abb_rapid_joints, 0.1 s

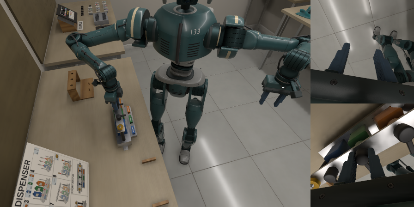R joints 55 71 -68 131 74 -88 139, 326 -269 978, 1 1 -100, -99 -16 -1, 22. L joints 119 104 -102 132 -83 107 -150, 260 408 1111, -1 0 -100, -1 -100 0, 46. Torso joints 486. Base. Camera 876 94 1687, -64 -18 -74, -25 97 -2
T_ROB_R: MoveAbsJ [54.6,71.0,-67.6,131.4,74.3,-88.0,139.3], vmax, fine, tool0;
T_ROB_R: g_MoveTo 22.1;
T_ROB_L: MoveAbsJ [119.3,104.0,-102.0,132.2,-83.5,107.0,-150.3], vmax, fine, tool0;
T_ROB_L: g_MoveTo 45.5;
Set_torso [485.6];
Set_base [0.0,0.0,0.0];

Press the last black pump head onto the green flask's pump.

T_ROB_R: MoveAbsJ [54.4,71.0,-67.6,131.3,74.2,-87.9,139.7], vmax, fine, tool0;
T_ROB_R: g_MoveTo 14.9;
